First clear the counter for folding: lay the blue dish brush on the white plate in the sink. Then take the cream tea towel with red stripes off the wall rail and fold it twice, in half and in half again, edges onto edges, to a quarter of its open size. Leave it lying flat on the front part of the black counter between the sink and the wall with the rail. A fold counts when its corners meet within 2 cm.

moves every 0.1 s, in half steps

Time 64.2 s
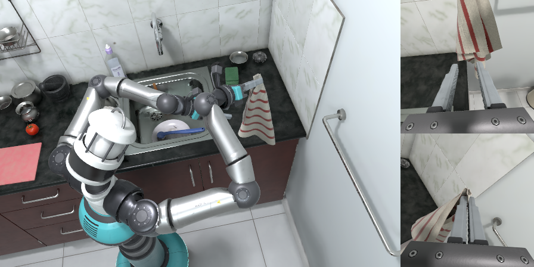C555 R531699442571530564566442453002e513717350 L507744443587547516518500402034e392716459

R498500501454480493500e490466505
R498500499454480493500
R499500498454482493500
R498500499454482495500
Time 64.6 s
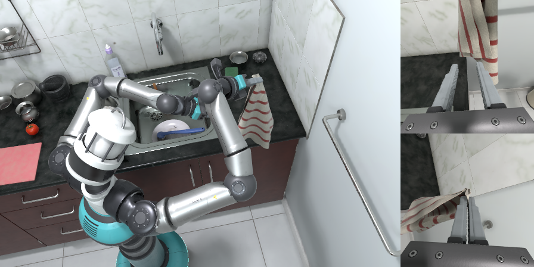C555 R530700442565548559567427486002e511710353 L507744443587547516518500402034e392716459

R500500500454482493500
R501500498458482494500
R501498496462484495500
R499500498472488496500
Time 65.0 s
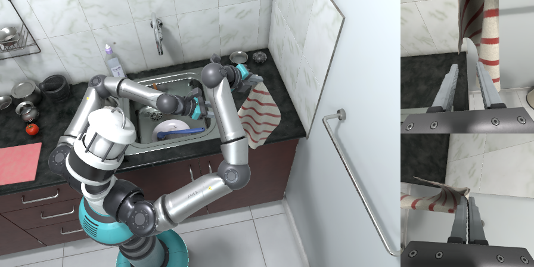C555 R531699442561562550563424517002e507704359 L507744443587547516518500402034e392716459

R499500498483494495500
R501500498490496497500
hold
hold
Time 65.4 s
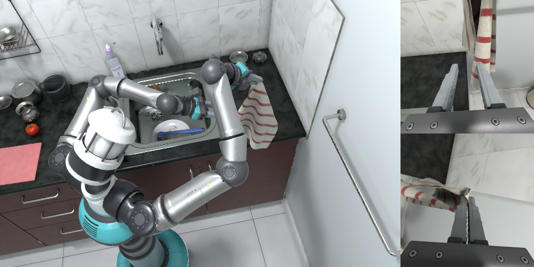C555 R531700442560564547561425524002e505703360 L507744443587547516518500402034e392716459

hold
hold
hold
hold
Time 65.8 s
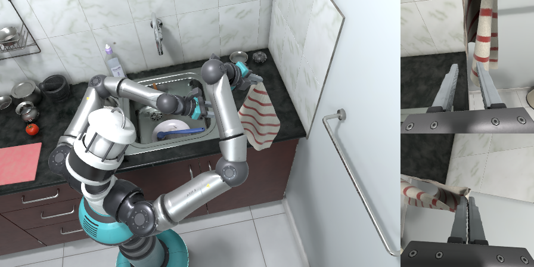C555 R531699442561564547561425523002e505703360 L507744443587547516518500402034e392716459

hold
hold
hold
hold
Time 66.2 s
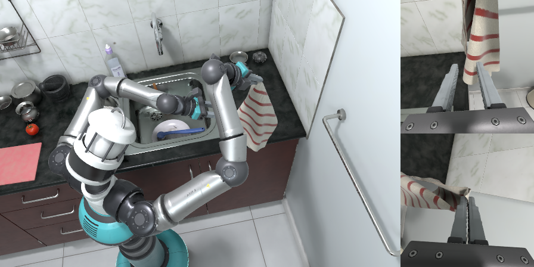C555 R531699442561564547561425523002e506703360 L507744443587547516518500402034e392716459

hold
hold
hold
hold
